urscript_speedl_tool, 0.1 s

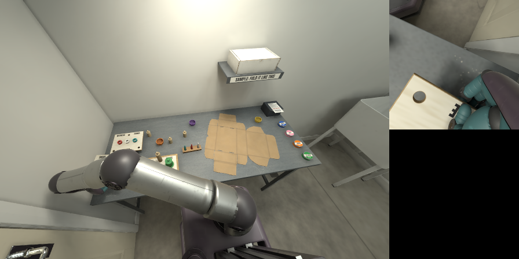R -456 718 240, 8 63 77, -2 78 -63, 0, tips 21 44 80, 20 39 113, 5 42 111, -12 48 117, -30 64 109. Base. Camera 786, 0 77 63, 100 0 0

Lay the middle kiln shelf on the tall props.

speedl(in_tool([0.132, -0.068, -0.072, 0.00, -0.07, -0.06]), a=5)
rq_move(255)
set_thumb([0.000, 0.000, 0.000])
set_index([0.000, 0.000, 0.000])
set_middle([0.000, 0.000, 0.000])
set_ring([0.000, 0.000, 0.000])
set_little([0.000, 0.000, 0.000])
set_base([0.000, 0.000, 0.00])
